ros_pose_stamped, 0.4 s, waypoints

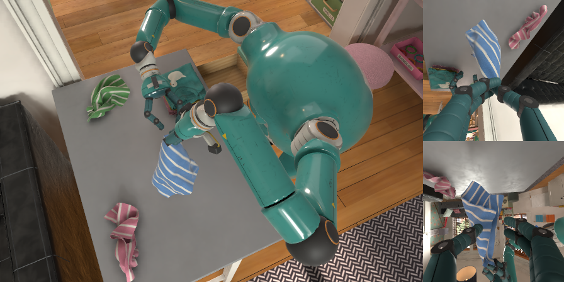R 442 -16 898, -7 94 -34, -100 -8 0, 36, tips 0 -27 146, 12 26 147, -12 26 147. L 454 124 1040, 38 -33 -87, 87 44 21, 0, tips 0 4 144, 12 4 143, -12 -6 148. Base. Camera 516 537 1740, -18 -46 -87, -94 33 2
right_pose: {position: {x: 0.4421, y: -0.0161, z: 0.8984}, orientation: {x: -0.600, y: 0.557, z: 0.422, w: 0.389}}
right_gripper: {position: 0.0356}
right_thumb: {thumb_x: 0.0000, thumb_y: -0.0270, thumb_z: 0.1456}
right_index: {index_x: 0.0115, index_y: 0.0258, index_z: 0.1469}
right_middle: {middle_x: -0.0115, middle_y: 0.0256, middle_z: 0.1467}
left_pose: {position: {x: 0.4540, y: 0.1238, z: 1.0403}, orientation: {x: 0.530, y: 0.808, z: -0.036, w: 0.257}}
left_gripper: {position: 0.0000}
left_thumb: {thumb_x: 0.0000, thumb_y: 0.0036, thumb_z: 0.1440}
left_index: {index_x: 0.0115, index_y: 0.0043, index_z: 0.1426}
left_middle: {middle_x: -0.0115, middle_y: -0.0056, middle_z: 0.1480}
base: {forward: 0.0000, left: 0.0000, turn_left: 0.000}

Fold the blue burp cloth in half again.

right_pose: {position: {x: 0.4579, y: -0.0195, z: 0.8944}, orientation: {x: -0.600, y: 0.558, z: 0.421, w: 0.389}}
right_gripper: {position: 0.0361}
right_thumb: {thumb_x: 0.0000, thumb_y: -0.0275, thumb_z: 0.1455}
right_index: {index_x: 0.0115, index_y: 0.0259, index_z: 0.1469}
right_middle: {middle_x: -0.0115, middle_y: 0.0257, middle_z: 0.1466}
left_pose: {position: {x: 0.4540, y: 0.1238, z: 1.0403}, orientation: {x: 0.409, y: 0.876, z: 0.003, w: 0.257}}
left_thumb: {thumb_x: 0.0000, thumb_y: -0.0182, thumb_z: 0.1308}
left_index: {index_x: 0.0115, index_y: 0.0138, index_z: 0.1368}
left_middle: {middle_x: -0.0115, middle_y: 0.0170, middle_z: 0.1358}
base: {forward: -0.0005, left: 0.0001, turn_left: 0.000}
